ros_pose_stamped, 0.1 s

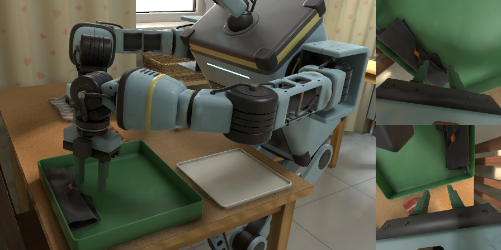R 570 -91 100, 15 -1 -99, 98 -13 15, 44. L 635 64 57, 9 0 -100, -51 86 -5, 45. Base. Camera 919 730 506, -58 -71 -40, -78 62 5
right_pose: {position: {x: 0.5695, y: -0.0912, z: 0.0998}, orientation: {x: 0.748, y: 0.659, z: 0.055, w: 0.052}}
right_gripper: {position: 0.0440}
left_pose: {position: {x: 0.6352, y: 0.0640, z: 0.0571}, orientation: {x: -0.268, y: 0.962, z: -0.012, w: 0.042}}
left_gripper: {position: 0.0450}
base: {forward: 0.0000, left: 0.0000, turn_left: 0.000}

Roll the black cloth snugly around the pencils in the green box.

right_pose: {position: {x: 0.5695, y: -0.0910, z: 0.0996}, orientation: {x: 0.749, y: 0.659, z: 0.054, w: 0.052}}
left_pose: {position: {x: 0.6352, y: 0.0639, z: 0.0553}, orientation: {x: -0.201, y: 0.979, z: -0.007, w: 0.035}}
